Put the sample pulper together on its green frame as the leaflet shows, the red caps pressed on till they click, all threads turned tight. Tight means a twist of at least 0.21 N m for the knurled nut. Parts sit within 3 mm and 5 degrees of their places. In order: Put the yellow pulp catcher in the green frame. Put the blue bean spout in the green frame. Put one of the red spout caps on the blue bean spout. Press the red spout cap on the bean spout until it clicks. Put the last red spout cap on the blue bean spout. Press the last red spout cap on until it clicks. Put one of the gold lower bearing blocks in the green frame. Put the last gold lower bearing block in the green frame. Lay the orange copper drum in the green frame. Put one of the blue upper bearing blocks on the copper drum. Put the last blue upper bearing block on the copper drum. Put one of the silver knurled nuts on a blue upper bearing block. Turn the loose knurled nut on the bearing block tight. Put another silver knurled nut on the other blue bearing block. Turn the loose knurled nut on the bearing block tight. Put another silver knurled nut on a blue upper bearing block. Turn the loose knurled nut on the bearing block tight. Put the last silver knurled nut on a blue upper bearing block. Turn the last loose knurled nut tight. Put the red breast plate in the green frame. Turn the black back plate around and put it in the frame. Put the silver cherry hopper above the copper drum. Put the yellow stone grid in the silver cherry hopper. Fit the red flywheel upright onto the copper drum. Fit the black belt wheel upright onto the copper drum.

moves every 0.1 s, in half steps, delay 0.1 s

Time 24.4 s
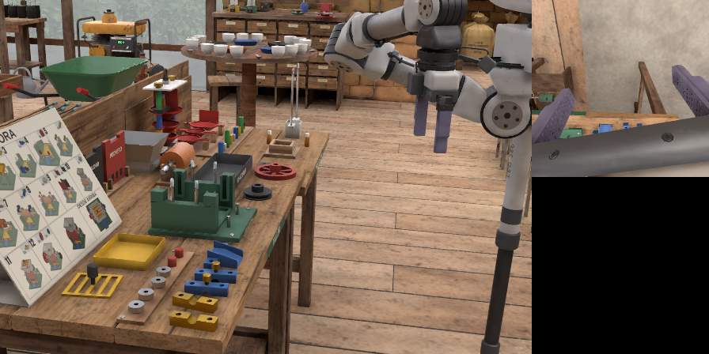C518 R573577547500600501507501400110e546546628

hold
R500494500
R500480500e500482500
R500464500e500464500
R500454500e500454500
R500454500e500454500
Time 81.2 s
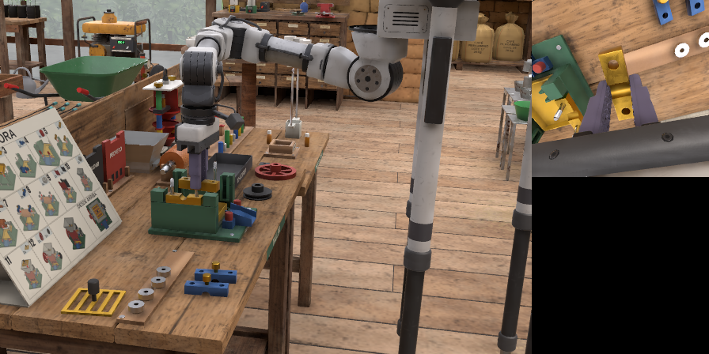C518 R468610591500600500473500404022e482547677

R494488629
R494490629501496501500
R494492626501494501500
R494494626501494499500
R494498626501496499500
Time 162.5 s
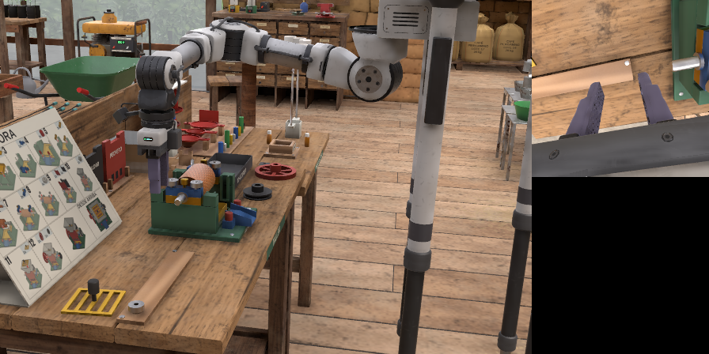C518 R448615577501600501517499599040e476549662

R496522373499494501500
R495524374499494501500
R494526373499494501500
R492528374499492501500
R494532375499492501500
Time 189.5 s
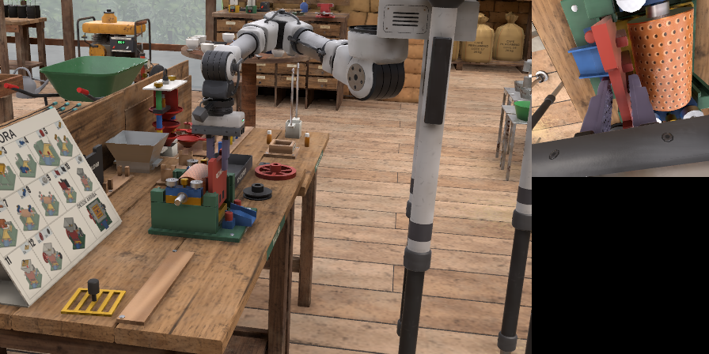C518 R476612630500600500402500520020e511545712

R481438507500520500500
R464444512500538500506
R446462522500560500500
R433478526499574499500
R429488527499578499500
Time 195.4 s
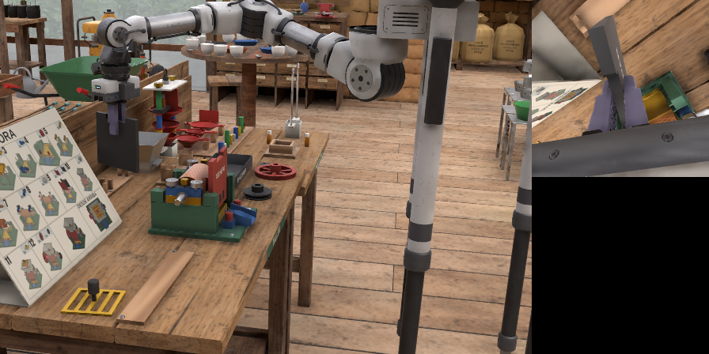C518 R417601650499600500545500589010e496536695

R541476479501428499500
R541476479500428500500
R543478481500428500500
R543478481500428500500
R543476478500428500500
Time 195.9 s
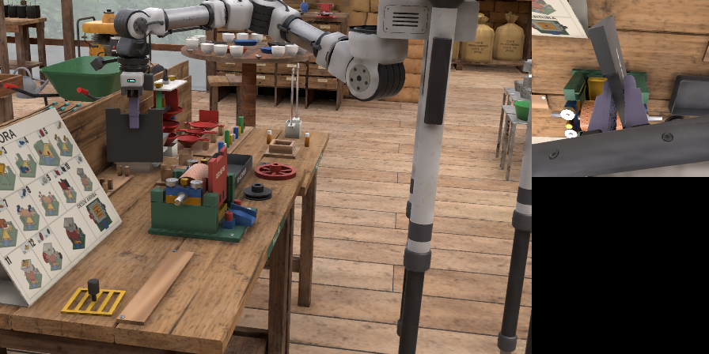C518 R429596645500600500478500597010e500534699

R543476478500428500500
R544478480501428499500
R543478481501428499500
R541476479500428500500
R541478479499430499500
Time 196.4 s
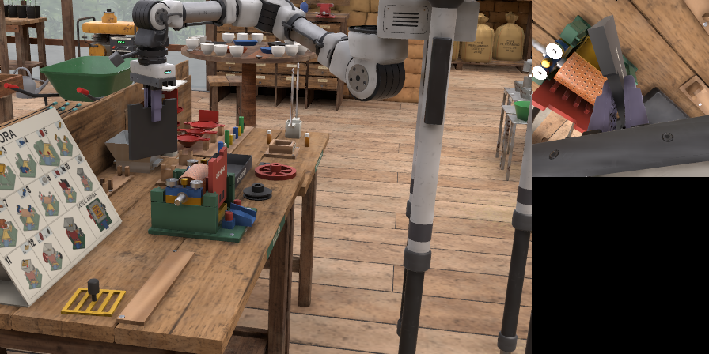C518 R441589639500600500417500556010e504534703

R540488481500434500500
R534502484500442500500
R523532489500460500500
R513556493500478500500
R506558497
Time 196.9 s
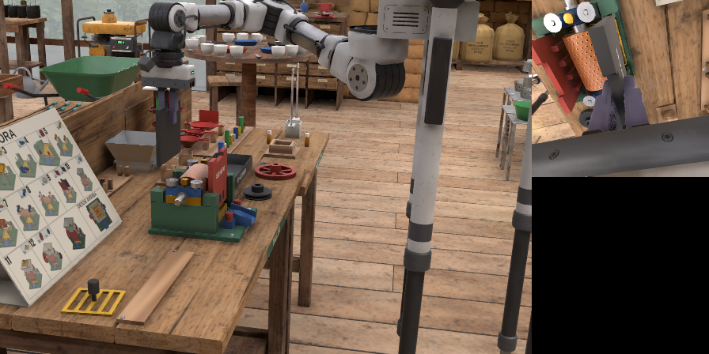C518 R448597635500600500402500520010e504539705

R503544500
R501522501
hold
R500496500
hold
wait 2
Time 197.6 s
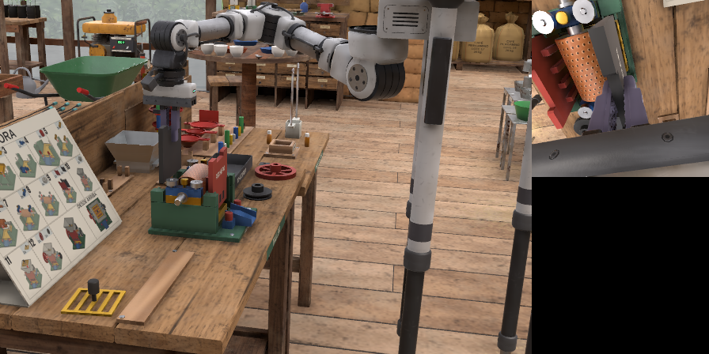C518 R448602635500600500402500520010e504542706

R501502499501498499500
R503506500
R503510500
R500516500
R500528500
R500540500
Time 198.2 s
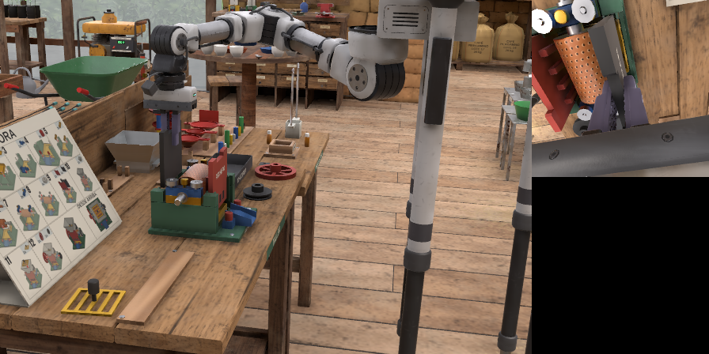C518 R448606635500600501402500519010e503544706

R500548500
R501548499
R501538499
R501526501
hold
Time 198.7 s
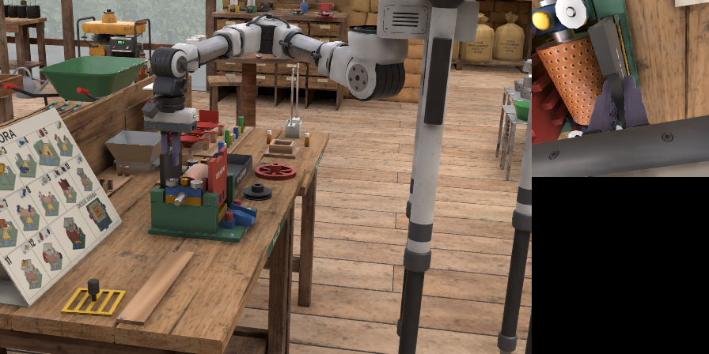C518 R448618635500600501402500519010e502549706

R500502500
R500500500
hold
R500502500500500500510
hold
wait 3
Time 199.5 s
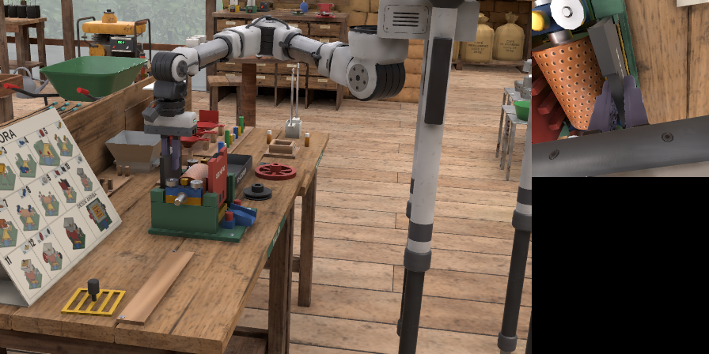C518 R448619635500600501402500519012e502550706

hold
R500496500
R500476500
R500452500
R496432507501496499500
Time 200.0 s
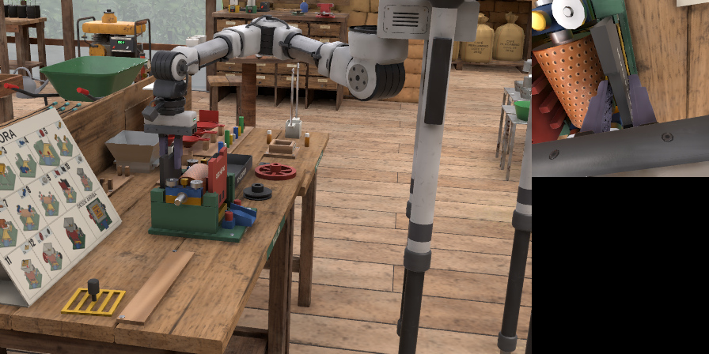C518 R448614635500600500402500519020e503547706

R488424520504488499504
R474448548507472499500
R459480576511456497500
R447504598514444495500
R442512607514438492500
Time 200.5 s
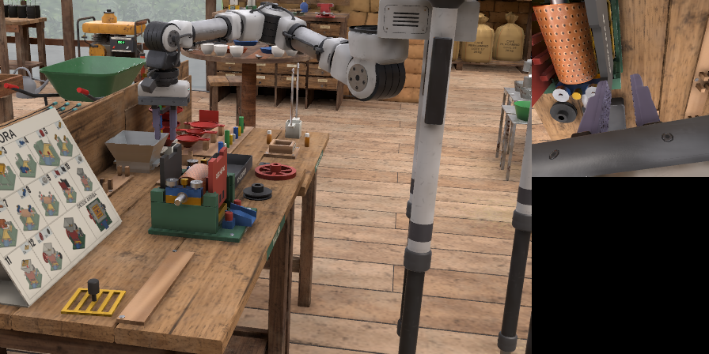C518 R440603651502600509401503488024e505542707

R440514611514436489500
R440514611514436489500
R440514611516436488500
R440514611516436485500
R440512611514436483500
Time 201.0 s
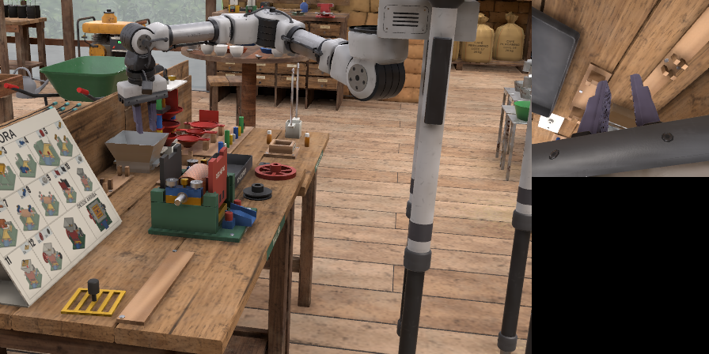C518 R424607681505597523426519435024e502545705

R440512611514436483500
R440512611514438480500
R440514608514440480500
R449528597513450482500
R463540583510462485500
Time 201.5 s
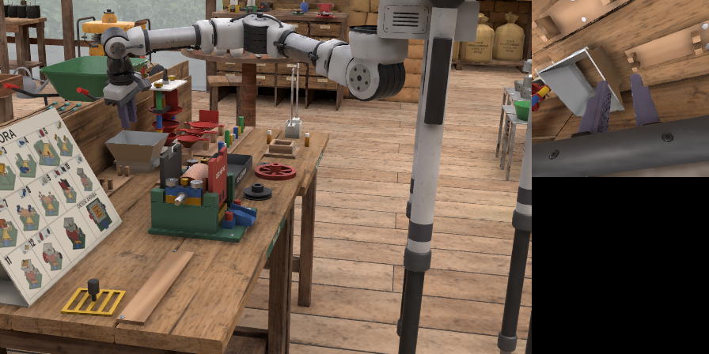C518 R409611710507593536475537410024e494549698

R479542556506476492500
R492538530
R498522510
hold
hold
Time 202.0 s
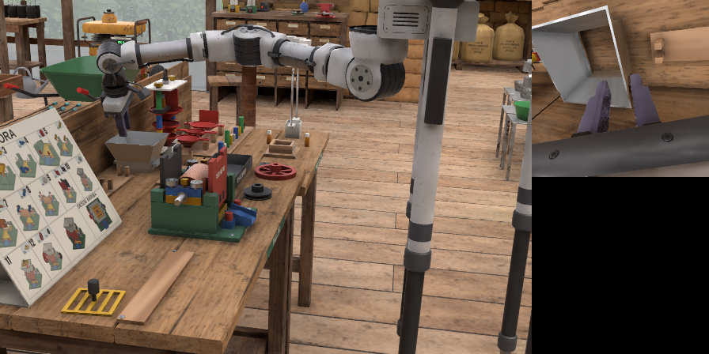C518 R407618718506592539486540409024e492554696

hold
R506524509
R511552517
R511570528
R507574533
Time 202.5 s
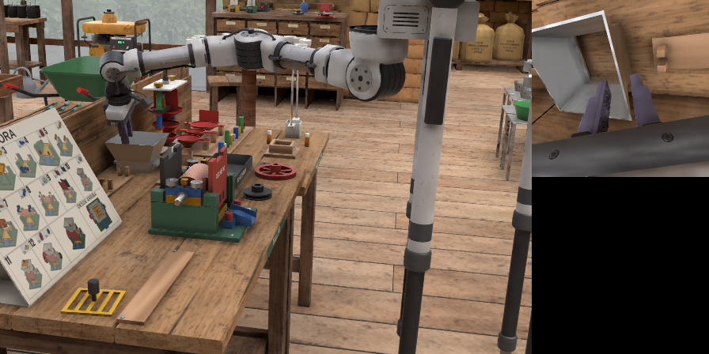C518 R408630722506592539486540409024e493559698

R505560526
R503540514
R501518507
hold
hold
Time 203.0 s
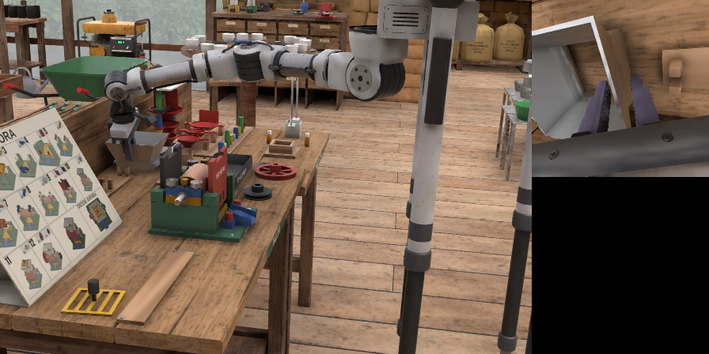C518 R409637725506592539486540409024e493564698

R500498500501500499476
hold
R500500500
hold
hold
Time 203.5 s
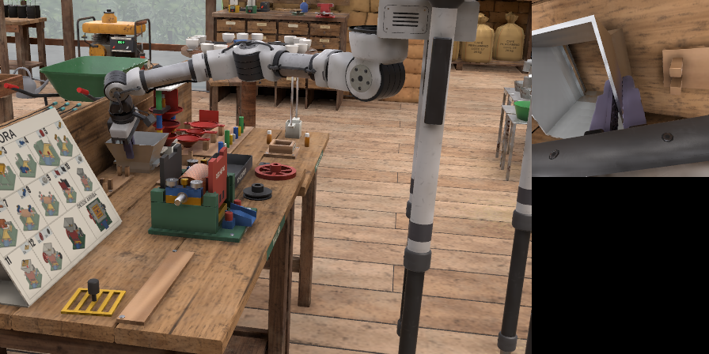C518 R409637725507592540486540410003e493564698

hold
hold
R500500500500500500500
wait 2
R503476500
R506446497
R509410489
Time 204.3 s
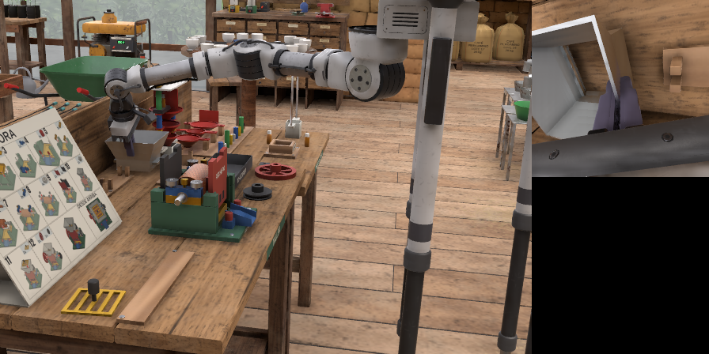C518 R410632725507592539486539409003e494561699

R513388473
R523386455
R531396437
R538410421500502500500e527446513
R544424407
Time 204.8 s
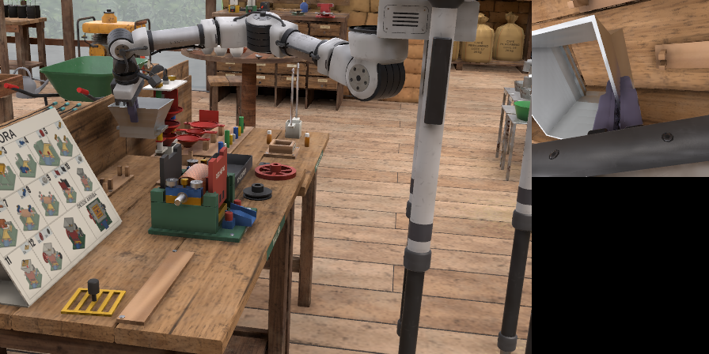C518 R416605711506592539485539409003e501544704

R548440398
R550450391
R553460388
R551468386501502499500
R553474385
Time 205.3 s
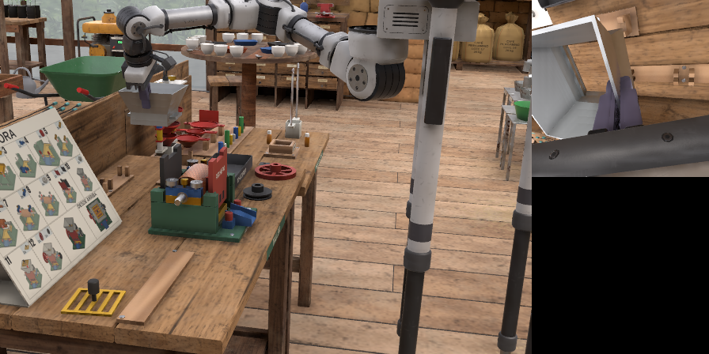C518 R430592683507592539484540410003e505533703

R553480382
R553484382
R553484382
R556486382
R556490382500502500500
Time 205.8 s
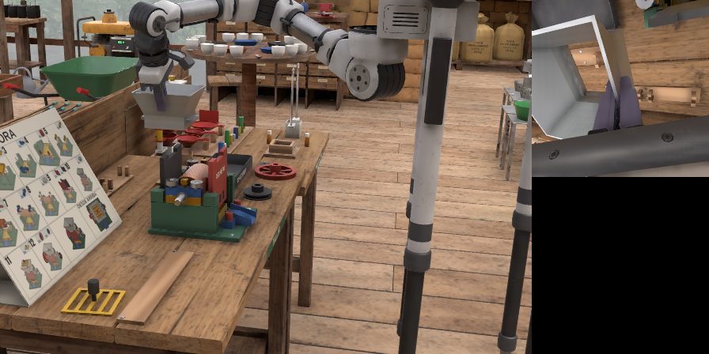C518 R444587652507592539484540410003e500528696

R554492381
R553496382
R550504391500500497500
R544514405
R531524437
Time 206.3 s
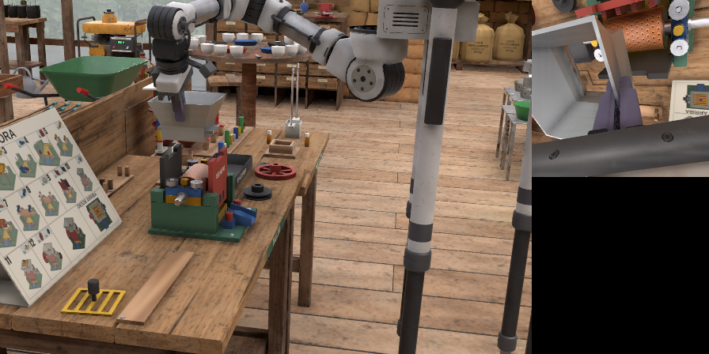C518 R458589620508592539483540410003e490527681

R515528469
R503518492
R500506497501502501500
hold
hold
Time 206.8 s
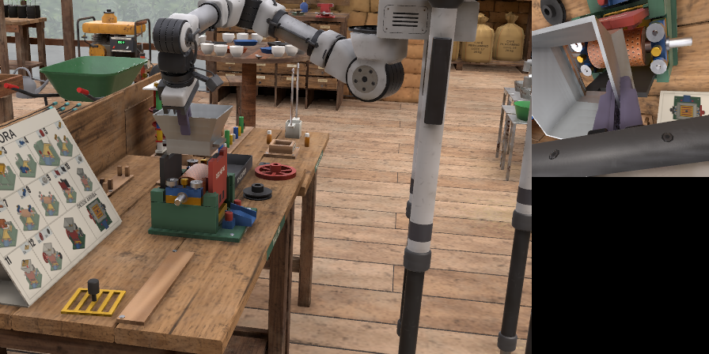C518 R459592618507592539482540410003e488529678

R500500503504498504500
R500504503507498510500
R501508501
R500510500503500503500
R503508500
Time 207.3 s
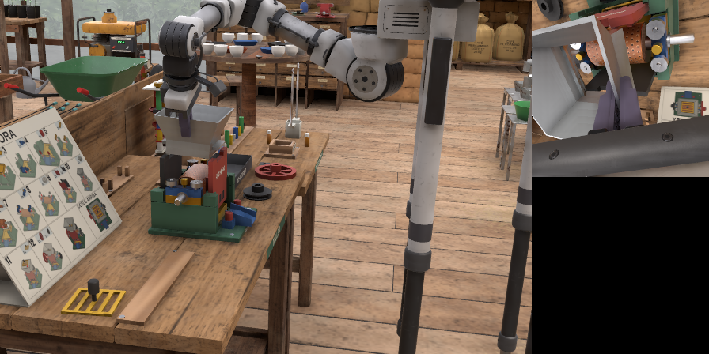C518 R459594619502591541481541411003e488528678

R507502499
R504504499500500497500
R499510501499500493500
R496520501500500492500
R496526501500500494500
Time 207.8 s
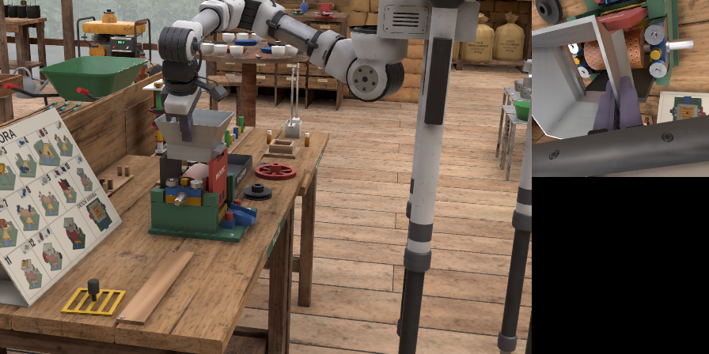C518 R459598618506591541483541410003e487531678

R497522500500500497500
R499516501
R499508501501500499500
R500502500
hold
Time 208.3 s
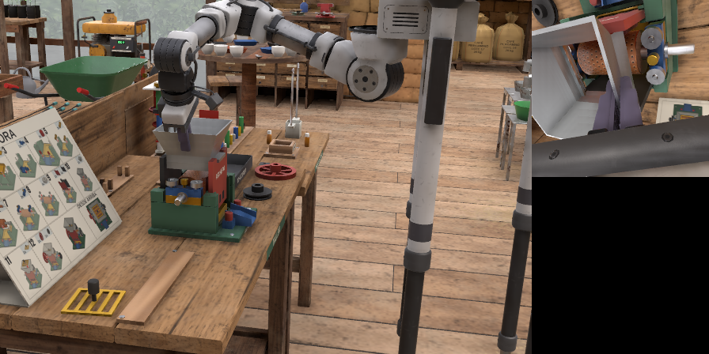C518 R459601619507591540483541410003e486533678

hold
hold
R500502500499500499513
hold
hold
hold
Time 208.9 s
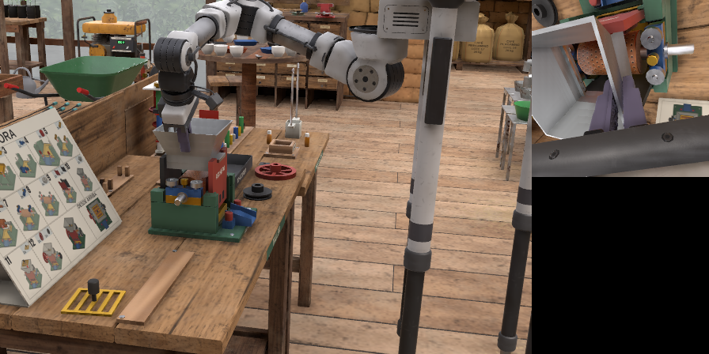C518 R459602619508591540483541410016e486533678

R500494497
R499474490
R496454479
R491438464
R484438449497500500520
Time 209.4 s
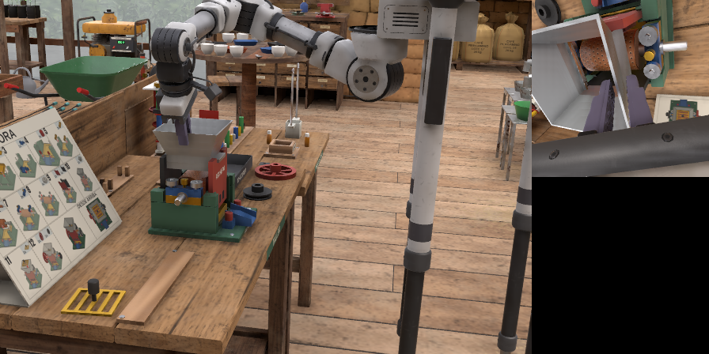C518 R458593614508591540483541410016e486530674

R467472426490498501500
R452510407484496501500
R444540399483494503500
R442554397482494504500
R442560397480496502500
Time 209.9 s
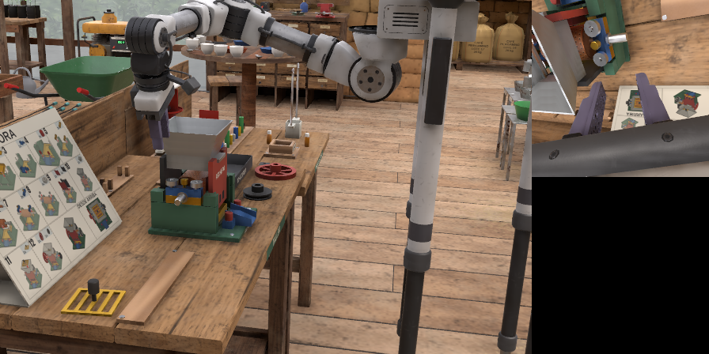C518 R446595590506596528486528405036e478536656

R442560397479496504500
R441560399479494504500
R441560399479494504500
R442560400480494505500
R445564403480494505500
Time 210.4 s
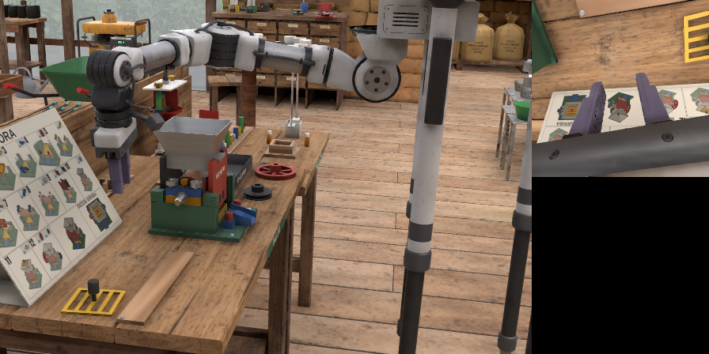C518 R429613560502600508490508401036e474550634

R452572416483494505500
R461574434487496504500
R477562461
R489546486497500503500
R494524497497500503500
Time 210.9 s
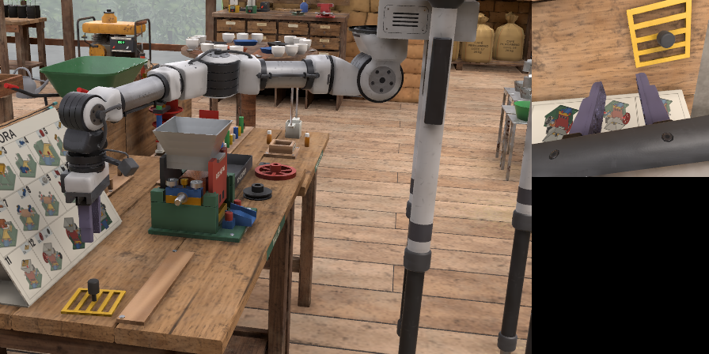C518 R422628548501600501493501400036e475562619

hold
R500500500
hold
R501496499
R504480487
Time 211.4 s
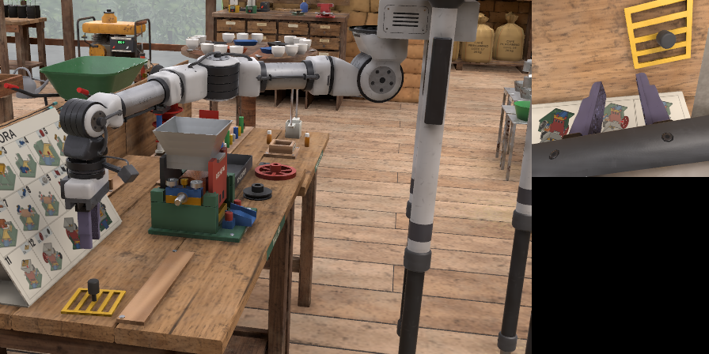C518 R422628548500600500493500400036e475562620

R509466469
R518478432500502500500
R524502413
R519524434
R509532469
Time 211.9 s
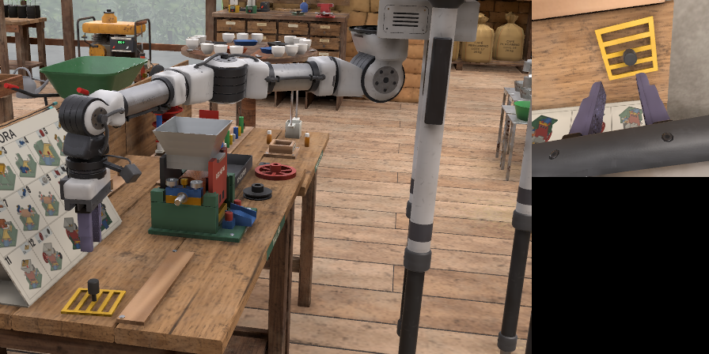C518 R426627531500600500492500400036e481562604

R502522490
hold
hold
hold
R499518501
R497538500
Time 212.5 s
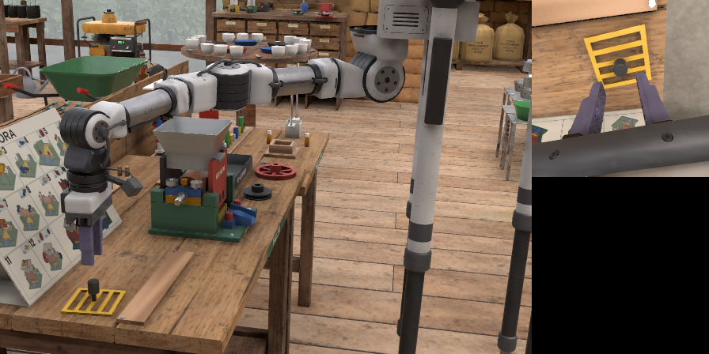C518 R426629531500600500492500400036e481564602

R499554499
R500556500
R500544500
R500528500
R500514500
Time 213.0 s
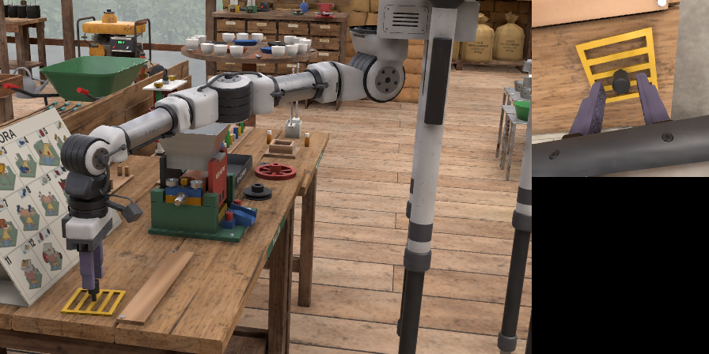C518 R426642531500600500492500400036e483571600

R500504500
hold
R500498500501502499464
hold
R501500499500500500500
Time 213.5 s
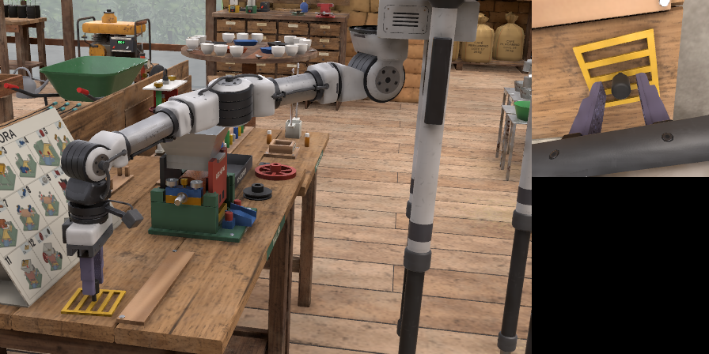C518 R426643531501600500491500400035e483571599

hold
hold
hold
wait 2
R500474500
R499446501
